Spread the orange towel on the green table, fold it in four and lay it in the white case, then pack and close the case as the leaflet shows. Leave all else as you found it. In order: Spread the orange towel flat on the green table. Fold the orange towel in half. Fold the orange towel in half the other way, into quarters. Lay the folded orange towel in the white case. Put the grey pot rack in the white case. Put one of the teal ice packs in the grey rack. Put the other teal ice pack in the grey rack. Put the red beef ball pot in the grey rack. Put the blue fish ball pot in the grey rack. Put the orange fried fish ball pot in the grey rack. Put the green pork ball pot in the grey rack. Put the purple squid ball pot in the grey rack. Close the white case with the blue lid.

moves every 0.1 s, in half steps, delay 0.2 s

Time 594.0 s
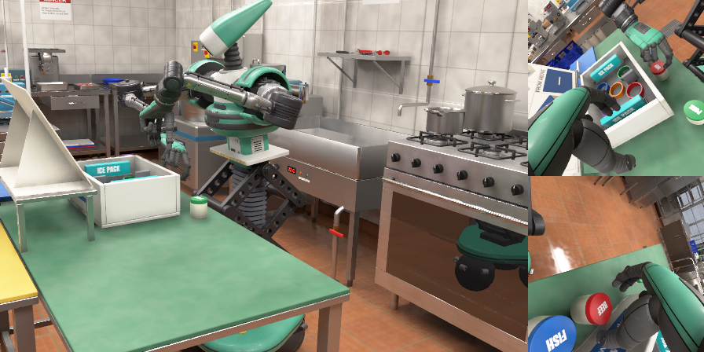C514 R425620698487595472589500455070t515505624i523589625m506590625r490540566l479539560e370565793 L428581635500600500559500419070t515496625i524411626m507411626r490459566l479461560e513557642

R500510500t500503500i500497500m500497500
R500522497t500505500i500495500m500495500
R499534496t500505500i500495500m500495500
R500536497t500505500i500495500m500495500
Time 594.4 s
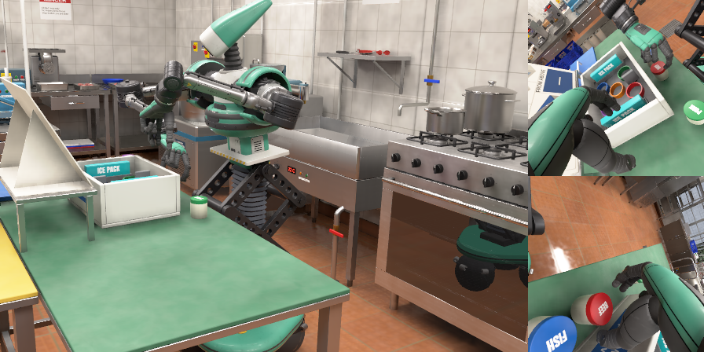C514 R425622698487595472589500455067t515506624i523587625m506588625r490540566l479539560e370565793 L428580635500600500559500419070t515496625i524411626m507411626r490459566l479461560e513557642

R500528500t500504500i500495500m500495500
R500518500t500504500i500495500m500495500
R500510500t500504500i500495500m500495500
Rt500504500i500495500m500495500
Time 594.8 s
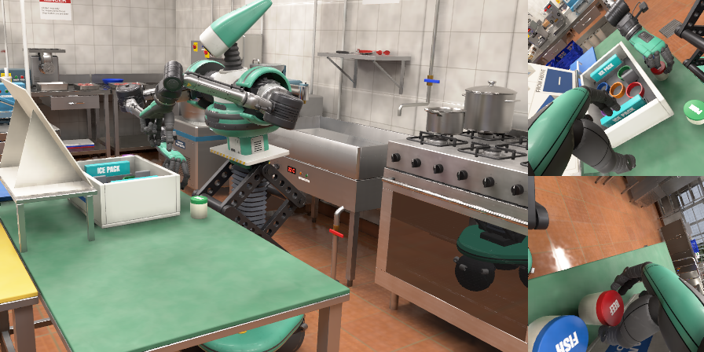C514 R425628697487595473589500455054t515512624i523581625m506582625r490540566l479539560e370569793 L428581635500600500559500419070t515496625i524411626m507411626r490459566l479461560e513557642

Rt500499500i500495500m500495500
Ri500501500m500495500
Rt500501500i500499500m500499500
Rt501510499i500497499m500498499r500500499l500500499
